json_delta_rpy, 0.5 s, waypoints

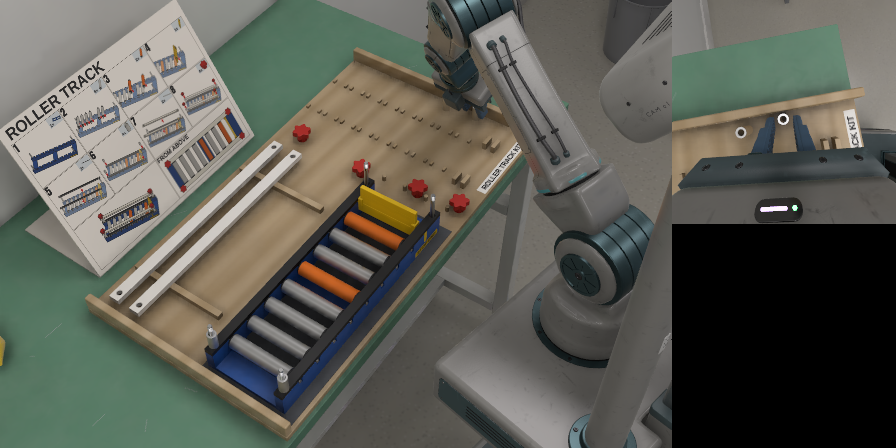R 534 -285 866, 4 -43 -90, -99 -10 0, 26. Base. Camera -303 790 2088, 50 -42 -76, -68 -73 -4

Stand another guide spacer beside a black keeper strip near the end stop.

{"arm": {"position": {"x": 1.0, "y": -4.9, "z": -8.8}, "rotation": {"roll": -0.5, "pitch": -0.1, "yaw": 0.0}, "grip": 0.00}}
